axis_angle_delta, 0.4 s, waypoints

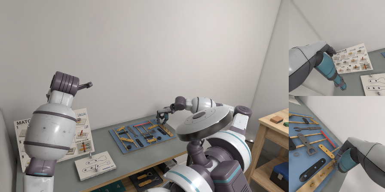R 704 -395 50, 10 1 -100, 98 16 10, 5, tips 21 40 153, 24 76 155, 9 54 93. L 659 397 449, 24 -8 -97, -97 -4 -24, 119, tips 22 14 152, 30 -130 154, 6 -130 154. Base. Camera -164 690 884, 64 -65 -40, -70 -71 3

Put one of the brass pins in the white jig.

right position: 0.0 0.0 0.0; rotation: 0.17 -0.94 0.29 0.1; gripper: 0.0; thumb: 0.0 0.6 0.0; index: 0.0 -0.2 0.0; middle: 0.0 0.0 0.0
left position: 0.0 0.0 0.0
base: 0.0 0.0 0.0
